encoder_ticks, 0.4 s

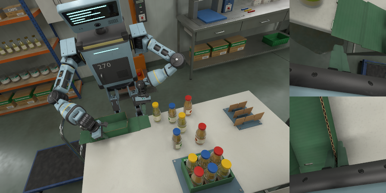R joints 71 28 -69 78 74 -79 -46, 515 -129 28, -4 26 -97, 100 0 -4, 2. L joints 84 42 -124 129 7 -70 120, 367 154 2, 60 -14 -79, 1 -98 18, 0. Torso joints 500. Base. Camera 1143 143 878, -73 4 -68, 19 97 -15
2851,2363,1258,2931,2895,1144,1526,2,3009,2526,643,3513,2130,1253,3410,0,500,0,0,2048

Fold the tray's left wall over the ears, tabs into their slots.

2850,2364,1258,2932,2892,1148,1526,0,3038,2546,669,3498,2158,1310,3395,0,499,0,0,2048
